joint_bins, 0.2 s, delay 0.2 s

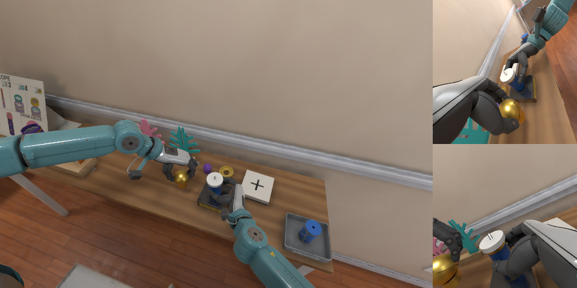R joints 19 3 -59 80 -48 -28 144, 457 132 864, 32 87 -37, 94 -34 0, 35, tips 16 23 124, 22 73 125, 4 72 125. L joints 55 65 -72 109 78 -41 -15, 435 245 909, 0 0 -100, -59 81 0, 40, tips 16 -18 124, 22 -74 125, 4 -73 125. Torso joints 365. Base. Camera 126 25 1423, 67 22 -71, 31 -95 0

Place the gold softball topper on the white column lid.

128 128 128 128 128 128 128 54 128 128 128 128 128 128 128 128 128 143 104 132 110 150 95 87 67 128 126 127 127 129 127 128 129 127 128 128 128 128
